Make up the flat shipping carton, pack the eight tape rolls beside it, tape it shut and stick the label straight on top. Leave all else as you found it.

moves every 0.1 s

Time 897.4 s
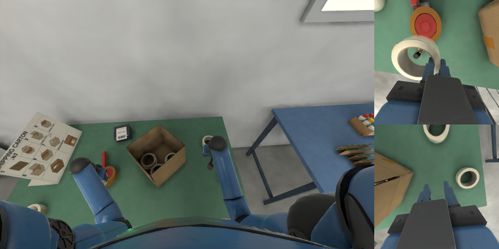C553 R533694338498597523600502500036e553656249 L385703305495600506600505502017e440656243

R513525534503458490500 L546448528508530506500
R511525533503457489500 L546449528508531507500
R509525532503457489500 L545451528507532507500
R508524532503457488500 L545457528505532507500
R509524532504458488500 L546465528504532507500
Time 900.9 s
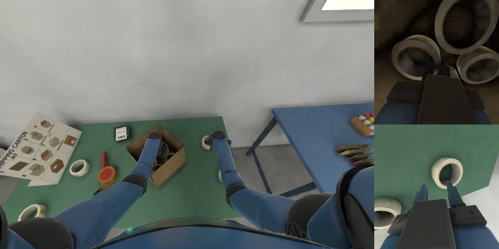C553 R541722370497595530492469595050e551652273 L451735355499600501500501400017e448645280

L500514500501500500520
hold
hold
hold
hold
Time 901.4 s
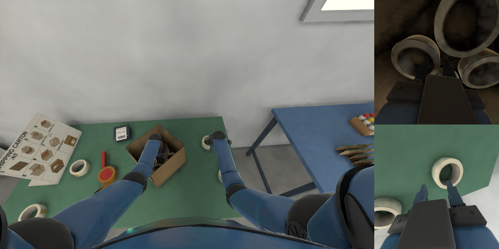C553 R541722370497595530492469595050e551652274 L451737355499600502500502400037e448644282

L500500500
hold
hold
hold
hold
L500499499
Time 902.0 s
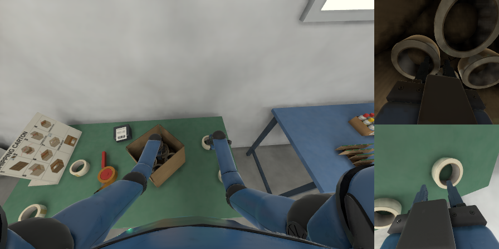C553 R541722370497595530492469595050e551652274 L451737355499600502500502400037e448644282

hold
hold
hold
L501476500
L501452500
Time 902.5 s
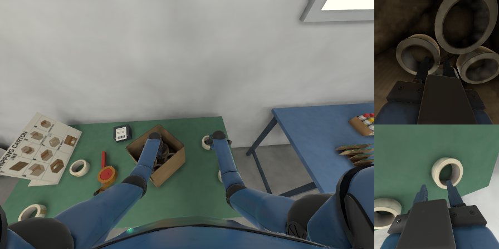C553 R541722370497595530492469595050e551652273 L451730355499600502500502400037e448645279

L500442497501500500500
L500440494504500500500
L500438492506500501500
L500432491506500501500
L500431491506500500500
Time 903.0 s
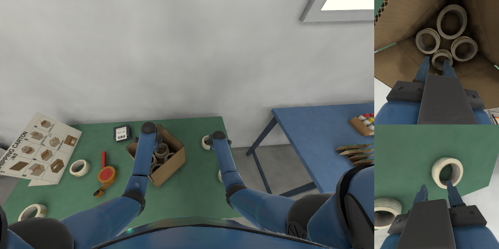C553 R541722370497595530492469595050e551652274 L451695352498599512500512401037e448651267

L500456494504500500500
L500486497
hold
hold
hold
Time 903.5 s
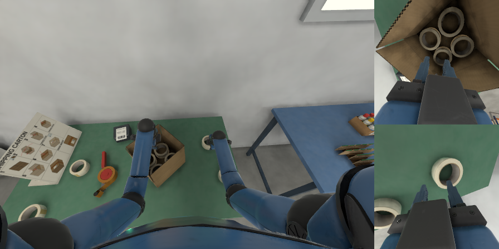C553 R541722370497595530492469595050e551652273 L451688350498599515500515401037e448651265

hold
R500514505
R500529510
R501533512
R501532513 L500500501
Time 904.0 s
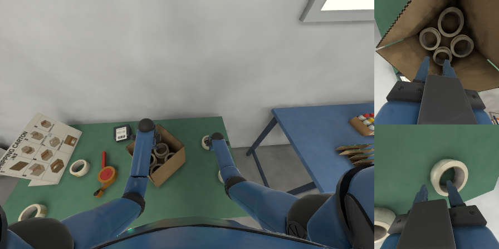C553 R541734374497595530491470595050e550649281 L451687350498599515500515401037e448651265

R500524510
R500514505
R500506501
hold
hold
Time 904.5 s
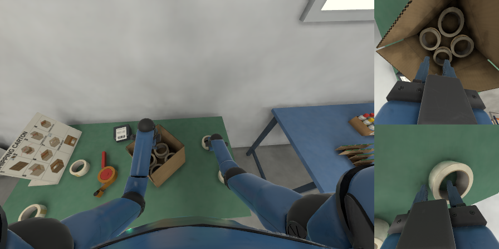C553 R541740376497595530492469595050e549645289 L451687350498599514500514401037e448651265

R500500500500500500460
R500500500500500500460
R500500501500500500460
R500500500
hold
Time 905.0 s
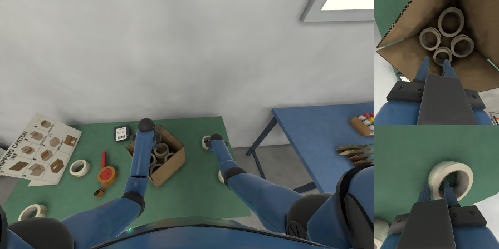C553 R541740376497595530491470595029e549645289 L451688350498599514500514401037e448651265

R500499499500500500464
hold
hold
hold
hold
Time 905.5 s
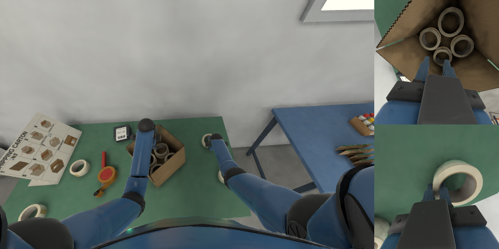C553 R541739376497595530491469595017e549645289 L451687350498599514500514401037e448651265

hold
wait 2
R500482500 L511497496502502500500
R500466500 L520494492503503500500
R500472500 L515495493502502500500
R500489499 L505497496501501500500
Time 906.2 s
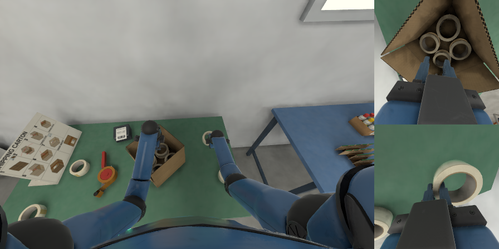C553 R541730376497595530492470595017e550648283 L457686348498598518497517402037e449652263

hold
hold
hold
R500499500
R500499499501500500500 L500500500
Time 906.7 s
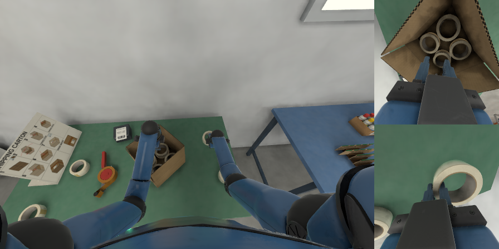C553 R541730376497595530491470595017e550648283 L457686348499598518497517402037e449652262

L500500500
hold
hold
R500499500
hold
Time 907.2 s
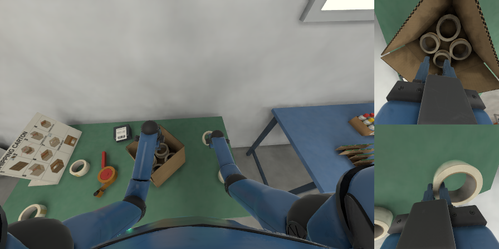C553 R541730376497595531491469595017e550648283 L457686348499598518497518402037e449652262

B500502499
B498510495
B497520489
B495530484
R496497499 B494539481
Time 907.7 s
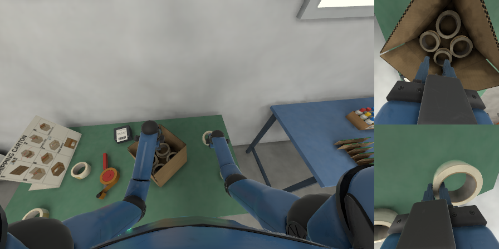C553 R540730376496595530492469595017e550648283 L456686348498598517497517402037e449652262

B493546478
B493549475
B493550474
B494548475
B494544477
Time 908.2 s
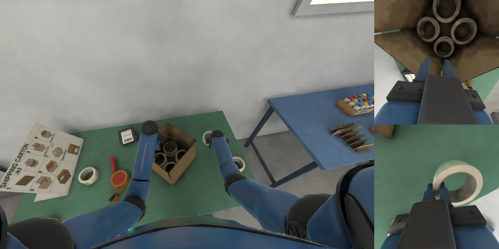C553 R542730376497595531491469595017e552648284 L457686349499598518497518402037e451652263

B494539480
B495531484
B497521489
B498511494
hold
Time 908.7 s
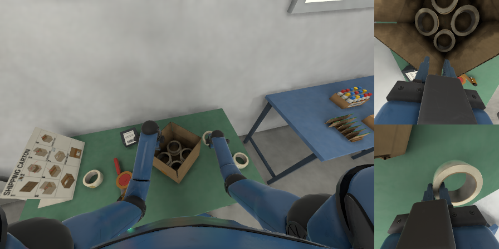C553 R542729376497595531491469595017e552648283 L458686349499598518497518402037e451652263

hold
hold
hold
hold
R497493499500501500500 L495498498501499498500
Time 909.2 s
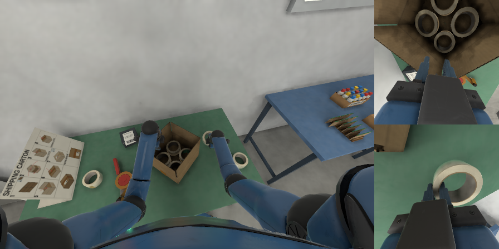C553 R541730376497595530492469595017e550648283 L457686348499598518497518402037e449652262

R491468501500506503500 L486489497503495492500
R485442501500511507500 L477479495506492486500
R480430501500514508500 L475478490505491489500
R476430500500517507500 L477484483502491496500
R470432499502520505500 L476493476501492502500
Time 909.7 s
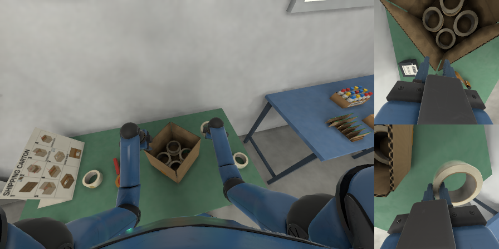C553 R531697377494594532520469593017e548650279 L445677343510596526515524404037e444654256

R464436498503523504500 L472504471501493507500
R459444494503525505500 L468516465500493510500
R455451489503527506500 L467523464499494511500
R452462483502527507500 L479516477499496508500
R448473478500528509500
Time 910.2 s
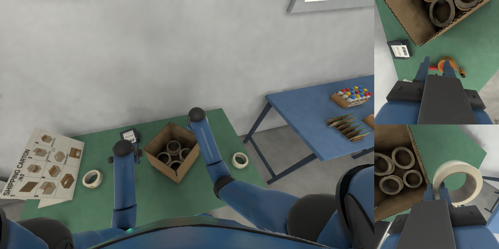C553 R507671370502593538565470570017e539648281 L431684328493596526520527406037e446656239

R444485474497530513500 L500500500
R442494471495531515500
R440502468494533517500
R442506469493532518500
R464505479495520512500
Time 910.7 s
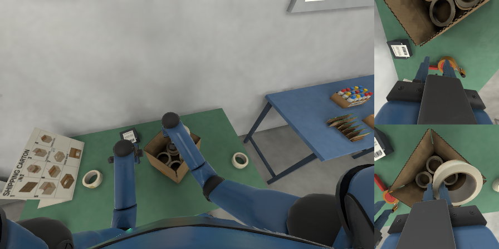C553 R477671354494596528597499523017e527645279 L431684327492596525520526406037e446656238

hold
L501500500
hold
hold
hold
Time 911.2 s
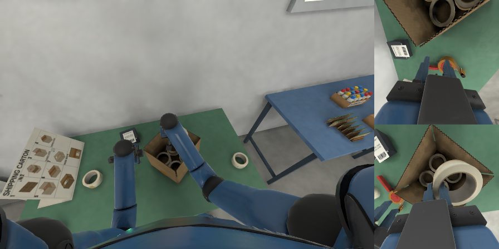C553 R476671353492596528598502521017e526645279 L431685327492596525520526406037e445656238

R504520499496500498500
R510541499491500496500
R513549500490501495500
R513547500490501495500
R513543500491500496500
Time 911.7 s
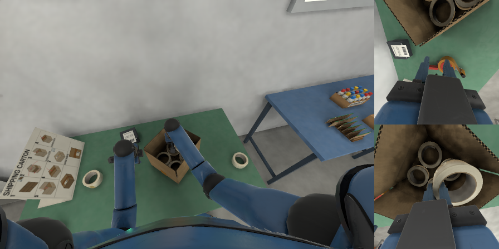C553 R481691353499599513598498520017e528645281 L431685327492596525520526406037e446656238

R512539500492500498500
R511538500493500498500
R511539500494500498500
R507544500496500499500
R503548500
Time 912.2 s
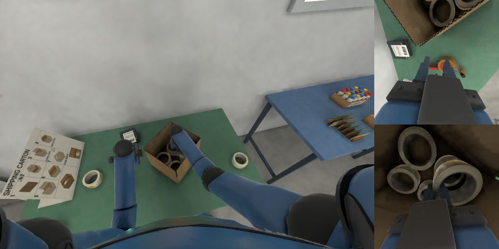C553 R487718354503600500598497521017e527642287 L431685327492596525520527406037e445656238

R500535500
R499519500501500500519
R499507500
hold
hold
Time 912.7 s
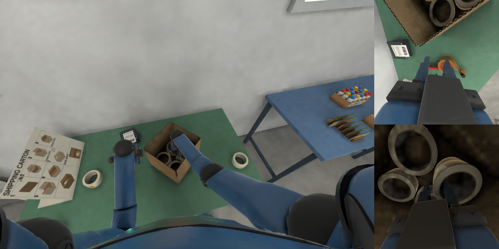C553 R487726354503600501598497521036e525639290 L431685327492596525520526406037e446656238

hold
hold
hold
hold
hold
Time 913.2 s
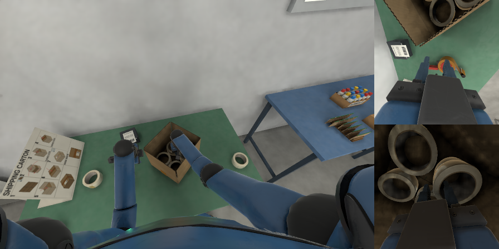C553 R487726354503600501598497521036e525639290 L431685327492596525520526406037e446656238

R500474500 L476509494498494498514
R500448500 L451519488495488497500
R497441499502500500500 L439523485495485497500
R492444498505500501500 L436524484495484497500
R488446499507500501500 L434526483495483497500
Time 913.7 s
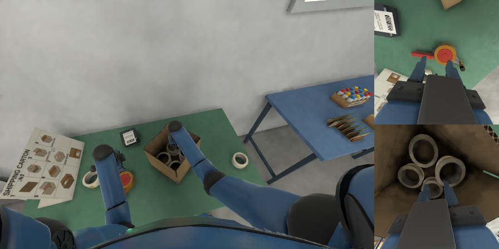C553 R484699354501600506598497520036e528644284 L403696320494599516544517412051e443656241

R488447499507500501500 L434525484495484497500
R492463499505500501500 L435525484495485498500
R497486499 L435525484496485498500
R499498500 L435526483496485498500
L435526483496486498500
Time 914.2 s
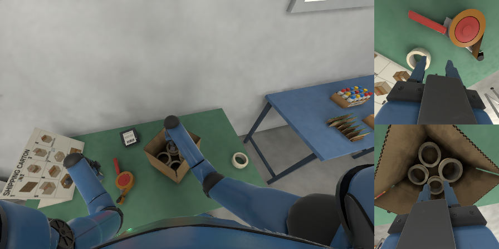C553 R481686353500599512598497520036e527644282 L367710311497600506568507427051e430653252

L443527485495487498500
L455528487495488497500
L473520492497492498500
L491507497
L499500499
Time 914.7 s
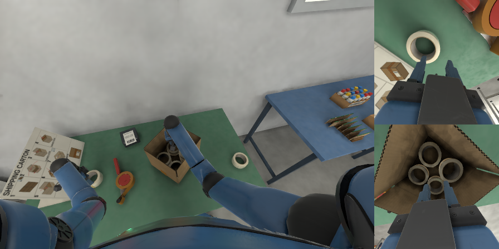C553 R482687353500599512598497520036e528644282 L352721306501600500578500437051e415647260

hold
hold
hold
L500516501
L500531501
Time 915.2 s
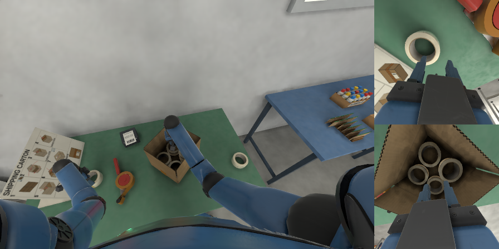C553 R481686353500599512598497520036e527644282 L351725306500600500578500437051e414647260

L500535501
L500532501
L501525501
L500515501
L500507500
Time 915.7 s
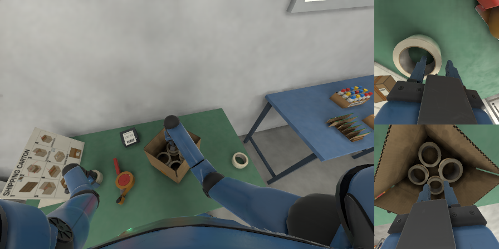C553 R481686353500599512598497520036e527644282 L351739307500600500578500437051e408643265

hold
hold
L500499499500500500460
L500500500500500500460
L500500500500500500460
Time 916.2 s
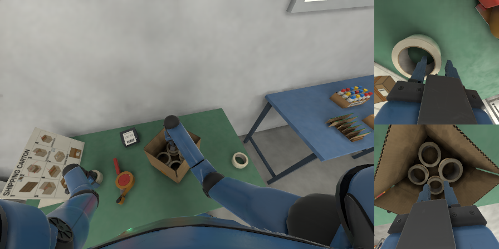C553 R481686353500599512598497520036e527644282 L351739307500600500578500437048e408643265

L500499500500500500460
L500499500500500500466
hold
hold
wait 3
R524486490503503502500 L500481500
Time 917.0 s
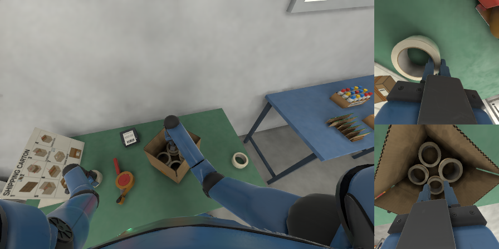C553 R481686353500599512598497520036e527644282 L351739307500600500578500437017e408643265

R548474481505507504500 L504462501
R555476477505508505500 L522456509502502501500
R553484477504508505500 L541458518504504503500
R550495477502509504500 L549460523504505503500
R547505479501511503500 L550461525504506503500
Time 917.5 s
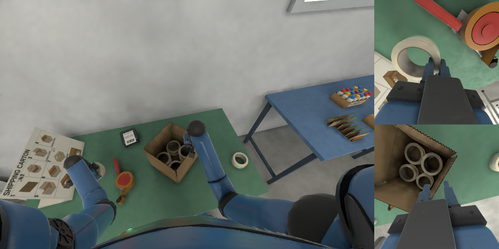C553 R508677343494598521600505506036e543653266 L365718314497600505575505434017e424651257

R542519482499512502500 L550462526505506503500
R537529484498511501500 L550462525506506503500
R524521490499507500500 L551461524506507503500
R509507496 L552460523506507504500
R501500499 L553461523506508504500
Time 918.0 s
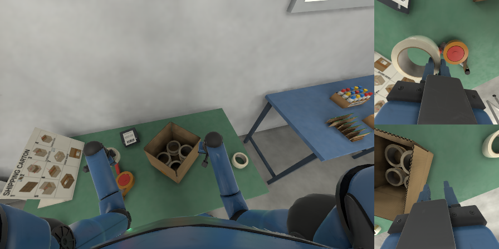C553 R524686336495598520599507490036e551656253 L393697327490598515565518426017e438655251

L553462524506508504500
L554463523506509503500
L555464522506509503500
L557468522505510504500
L559472520504511503500
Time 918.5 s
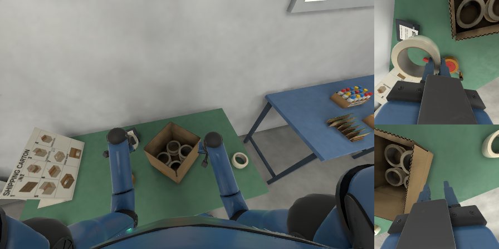C553 R524686336495598520599507490036e551656252 L423677340486595527550530419017e443655252

L562479518503511502500
L564487517501512502500
L566494515499513502500
L568500513498514501500
L569503513498514500500
